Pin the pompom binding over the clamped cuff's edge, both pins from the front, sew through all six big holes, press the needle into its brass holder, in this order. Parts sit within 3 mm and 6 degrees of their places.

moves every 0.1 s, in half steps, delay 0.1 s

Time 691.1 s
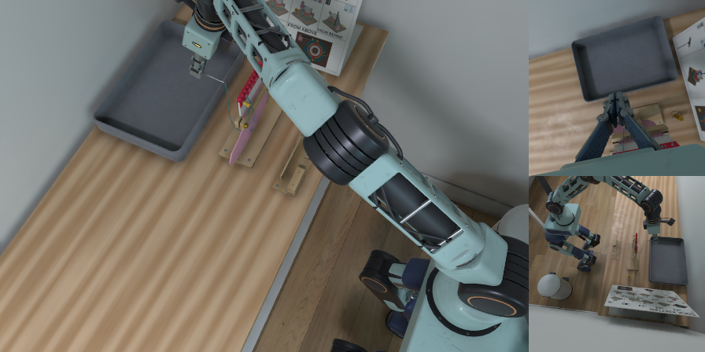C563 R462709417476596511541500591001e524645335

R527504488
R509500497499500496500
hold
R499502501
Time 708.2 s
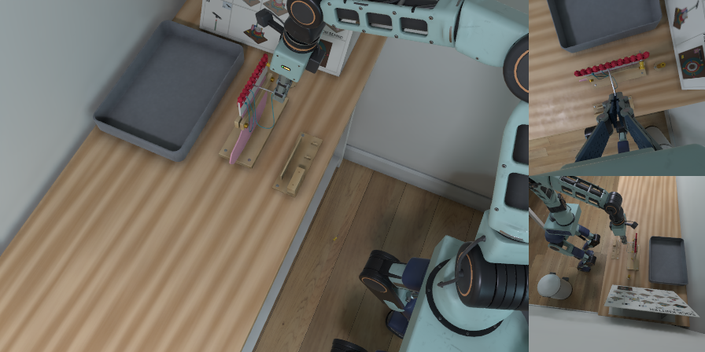C563 R502710404482598508541500591001e586621351

hold
hold
hold
hold
hold
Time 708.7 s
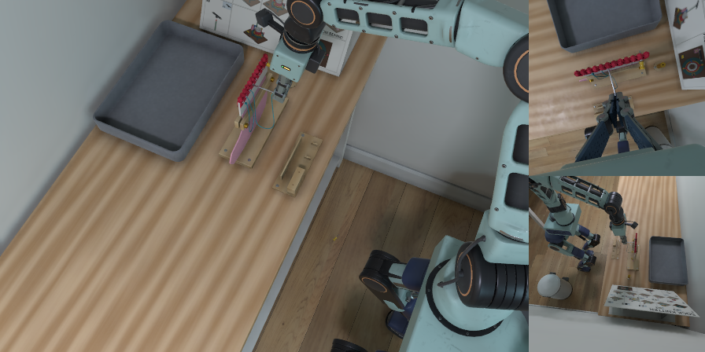C563 R502710404482598508541500591001e586621351

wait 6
R489500505
R474500511e476508512
R467500515e467508512
R468498513e469510510
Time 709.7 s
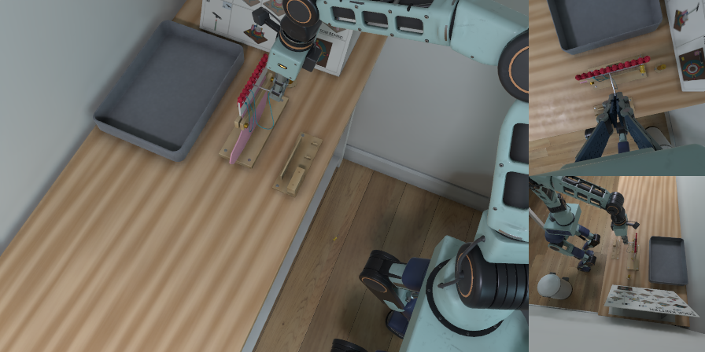C563 R498710406482598508541500591001e582623353

R478498509e479508506
R487500507e487504504
R494498503
R499500501500500500510
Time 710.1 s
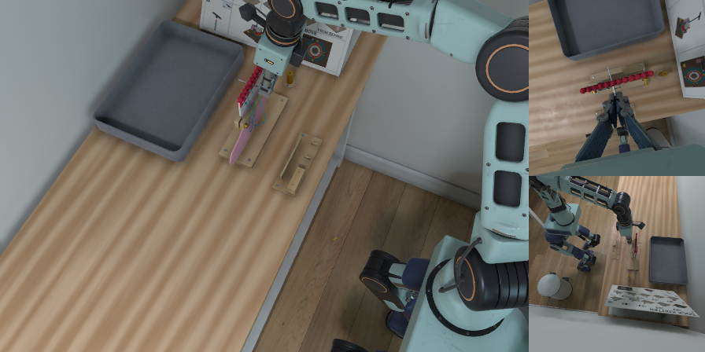C563 R494709408482598508541500591001e579624354

hold
hold
hold
R500496500
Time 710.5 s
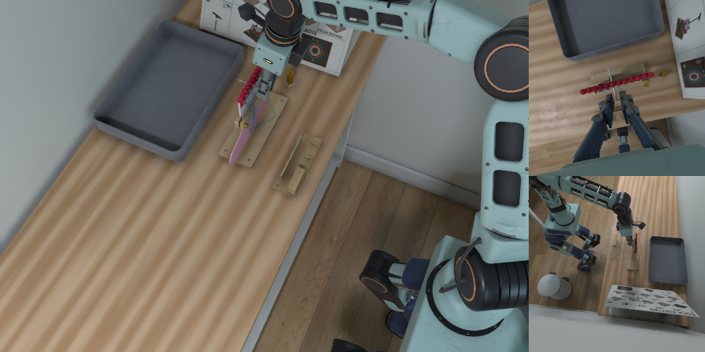C563 R494709408482598508541500591016e579624354

R501480499
R506462497500500500519
R523452489
R545456477
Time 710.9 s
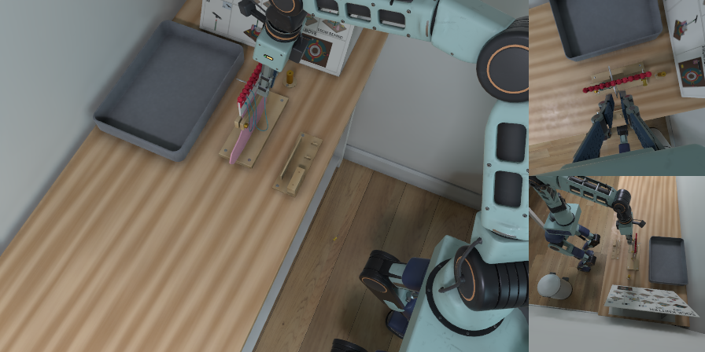C563 R496702407482598508541500591026e581622351

R568468467
R578484463
R568492467
R547496477
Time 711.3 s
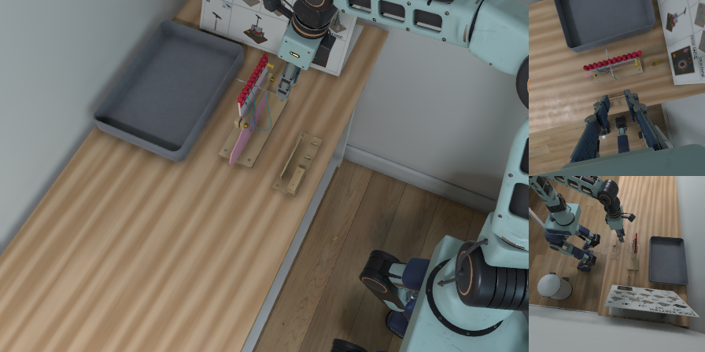C563 R510698400482598509542500591035e589614337

R524498488
hold
hold
hold
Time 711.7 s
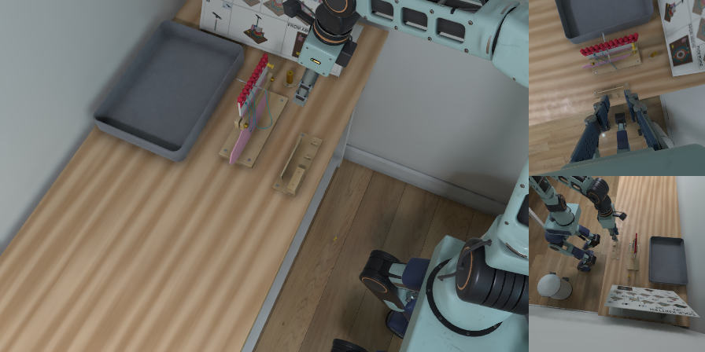C563 R514697398482598508541500591035e590613334

hold
hold
hold
hold
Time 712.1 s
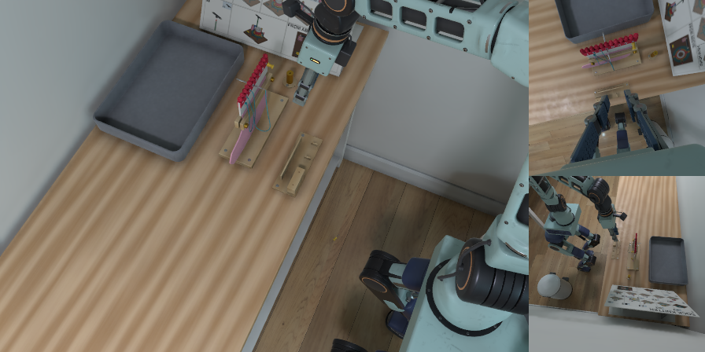C563 R514697398482598508541500591035e590613334

hold
hold
hold
hold
